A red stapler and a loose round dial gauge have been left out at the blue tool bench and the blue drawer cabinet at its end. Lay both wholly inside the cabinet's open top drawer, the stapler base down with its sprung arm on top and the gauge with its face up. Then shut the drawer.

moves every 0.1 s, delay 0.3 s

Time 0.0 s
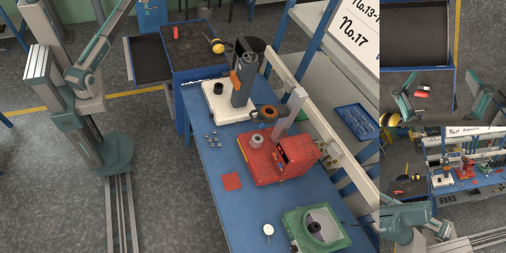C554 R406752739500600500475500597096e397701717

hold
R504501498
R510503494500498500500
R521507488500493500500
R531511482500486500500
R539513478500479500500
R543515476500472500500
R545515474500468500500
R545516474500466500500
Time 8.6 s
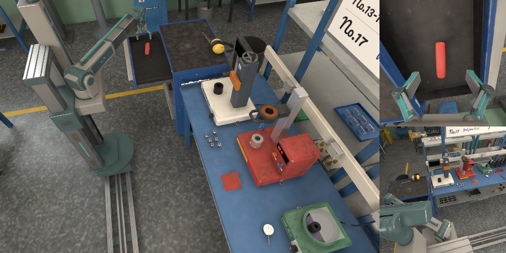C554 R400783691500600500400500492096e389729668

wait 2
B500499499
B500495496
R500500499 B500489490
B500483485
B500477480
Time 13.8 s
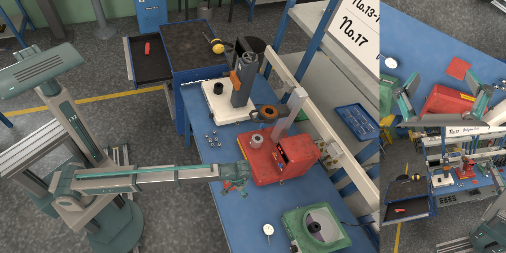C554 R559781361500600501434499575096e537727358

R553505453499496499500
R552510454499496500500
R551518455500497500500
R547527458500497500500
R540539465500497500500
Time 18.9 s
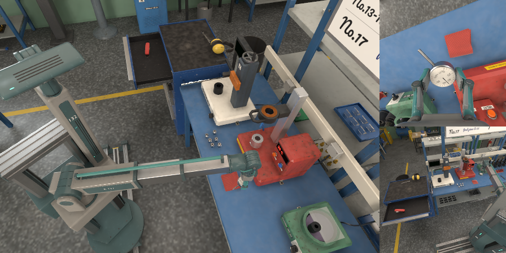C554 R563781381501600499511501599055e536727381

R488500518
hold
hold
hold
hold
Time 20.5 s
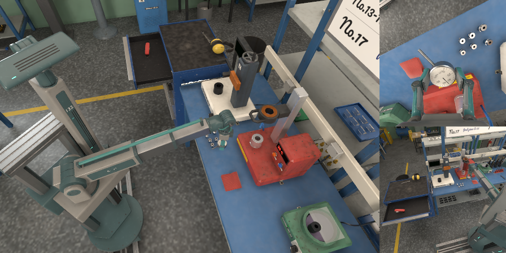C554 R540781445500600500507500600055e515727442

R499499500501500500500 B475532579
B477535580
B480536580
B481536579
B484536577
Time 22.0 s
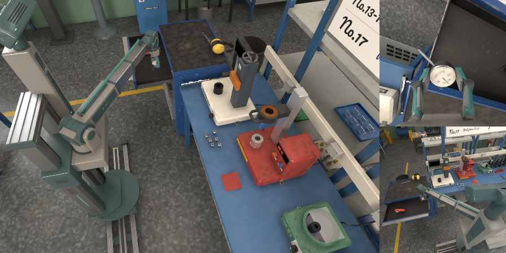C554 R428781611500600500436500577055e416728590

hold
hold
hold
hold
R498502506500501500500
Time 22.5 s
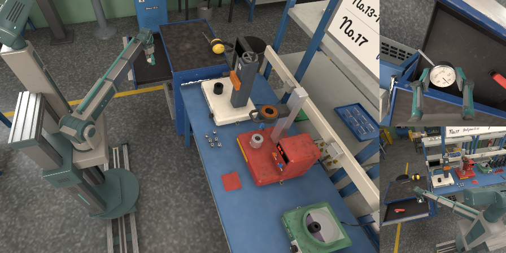C554 R423781615500600501434500575055e413728592

R497506513500503500500
R495517519500509500500
R495528521500515500500
R496538518500519500500
R497544514500521500500
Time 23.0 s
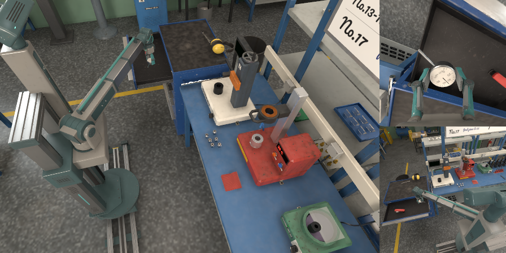C554 R422783618500600501437500577055e413729595

R497547509500522500500
R498548506501522500500
R499549504501519500500
R499548502500515500500
R499541501500509500500
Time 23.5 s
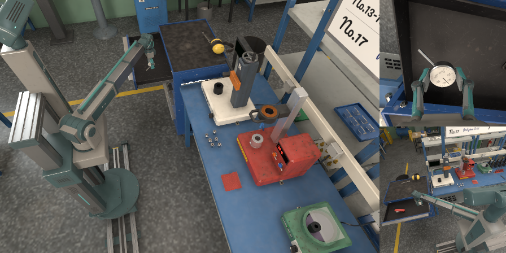C554 R421801624500600500462500592055e412745600

R499533500
R500524500
R500517500
R500510500
hold
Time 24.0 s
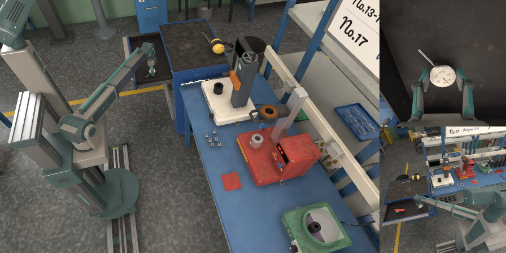C554 R420817624500600500475500597055e411759601

hold
R500502500500500500521
R500500500
R500493500
R500482500
R498464500
R495449501
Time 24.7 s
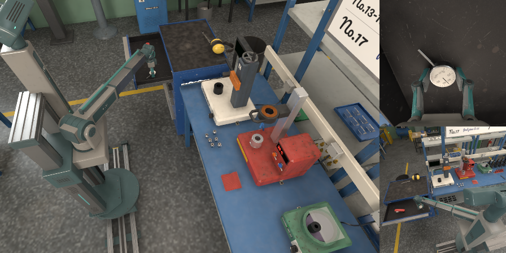C554 R421819625500600500475500597055e411761601

R485441503
R474441506500500500460
R458452509500500500460
R445465513500500500460
R435480515500500500460
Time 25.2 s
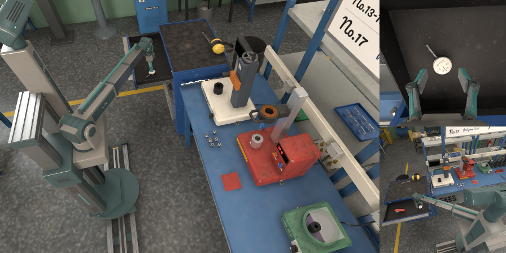C554 R417800625500600501474499597076e408744602

R431491516500500500460
R429497516500501500460
R429499516500501500465
R429500516
R430502516500500501500
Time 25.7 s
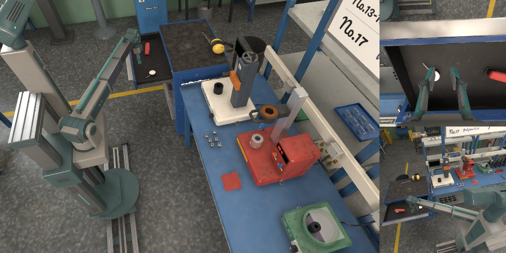C554 R391791631501600501475500597020e386736606

R436509516
R447519515
R466532512
R484542509
R498541506
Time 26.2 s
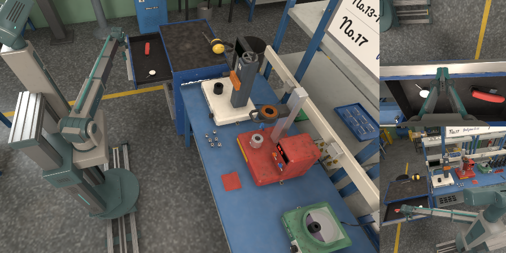C554 R364793637501600501475500597000e362738612

R504534504
R504521502
hold
hold
hold
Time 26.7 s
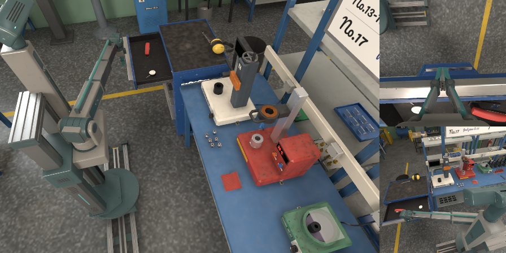C554 R361808640500600500475500597000e359751615

hold
R507500502
R514500504
R526500506
R536500509
R549500512
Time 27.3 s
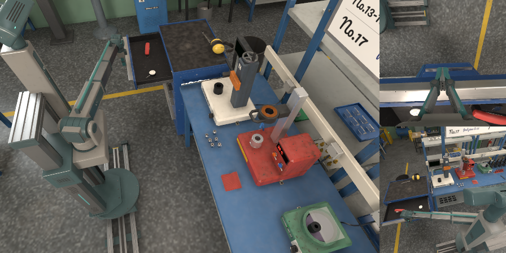C554 R363809641500600501475499597000e361752615

R559500515
R565500517
R567500517
R568500517
R568500517
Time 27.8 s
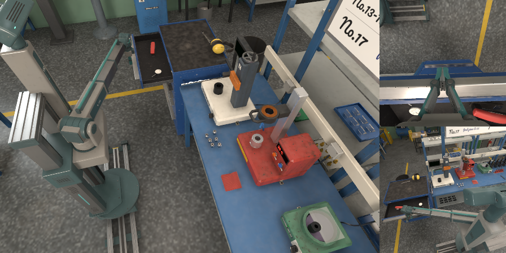C554 R381809645500600501475499597000e377752620

R568500517
R568500517
R567500517
R565500516
R558500515
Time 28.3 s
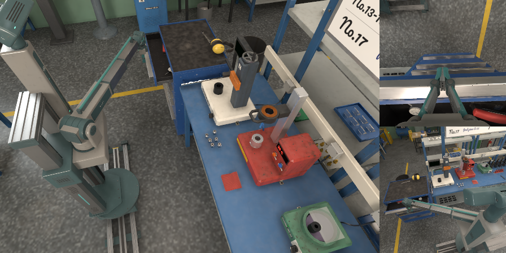C554 R407809652500600500475499597000e401752628

R550500513
R539500510
R529500507
R522500505
R517500504
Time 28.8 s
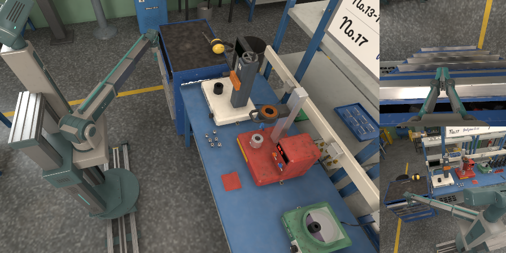C554 R429809658500600501475499597000e420752634

R512500503
hold
hold
hold
hold
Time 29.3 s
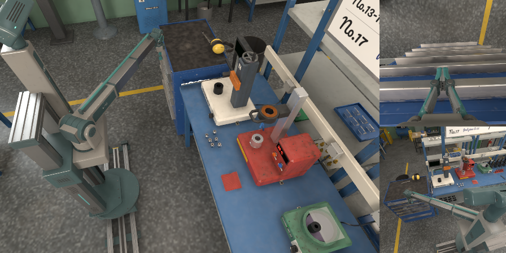C554 R435809659500600501475499597000e426752636

R493500498
R485499496500500500540
R473494493500500500540
R464487491500500500540
R460474490500500500540
R462462490500500500540
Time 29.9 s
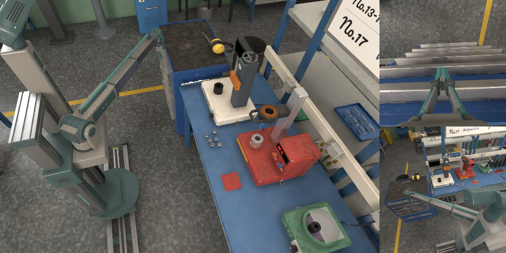C554 R433809659500600501475499597000e422751635

R467455492500500500540
R474454493500500500540
R481462495500500500540
R487471497500500500527
R493483498
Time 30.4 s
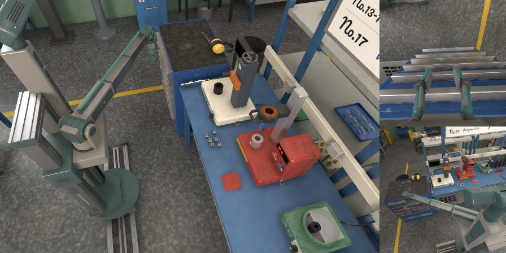C554 R418796655500600501475499597062e409739630

hold
hold
hold
hold
hold
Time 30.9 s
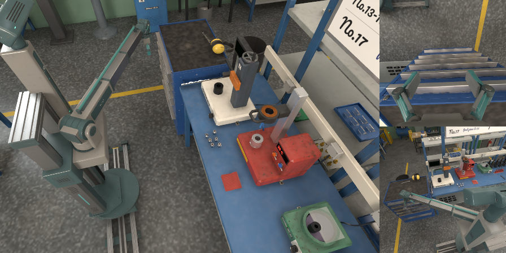C554 R413786654501600501475499597096e406732629

hold
hold
hold
hold
hold
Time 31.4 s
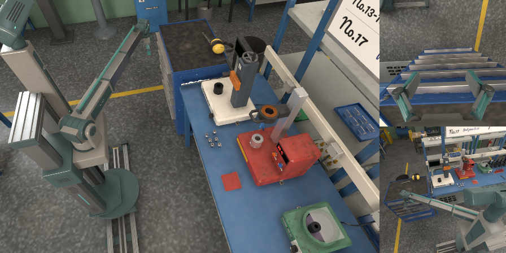C554 R413786654500600501475499597096e406732629

hold
hold
hold
hold
hold
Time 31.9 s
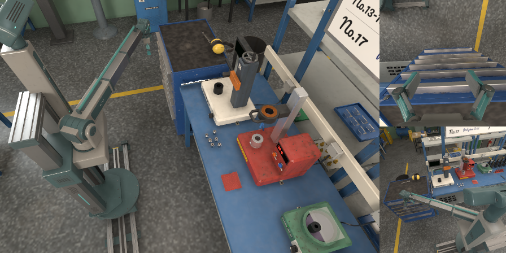C554 R413786654500600501475499597096e406732629

done
